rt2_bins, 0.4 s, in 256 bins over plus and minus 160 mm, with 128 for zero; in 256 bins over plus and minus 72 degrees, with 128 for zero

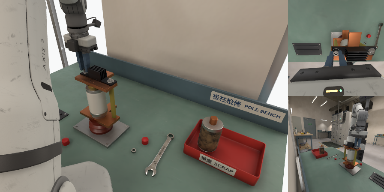R 152 575 265, -1 -1 -100, 69 -72 1, 16. Base. Camera 162 -135 594, 25 79 -56, 95 -30 0

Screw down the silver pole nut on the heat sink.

0 128 128 128 129 128 46 255 128 128 128
